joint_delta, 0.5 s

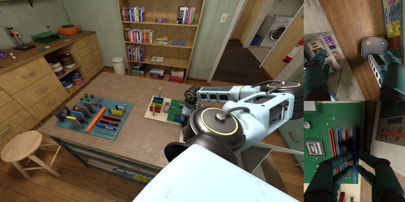R joints 88 125 -120 110 -102 60 59, 184 -561 57, 0 -2 -100, -33 94 -2, 5, tips 19 -11 130, 19 11 131, -19 11 131, -19 -11 131. L joints 99 104 -96 139 -89 93 -55, 299 357 232, 0 0 -100, 0 -100 0, 112, tips 19 66 131, 19 -66 131, -19 -66 131, -19 66 131. Torso joints 754. Base. Head -55 44. Camera 98 -67 658, 41 -59 -70, -82 -57 0

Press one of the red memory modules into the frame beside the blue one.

R492483552540505549550510t500496500i500504500m500505500r500496500 L500499500499500500500500
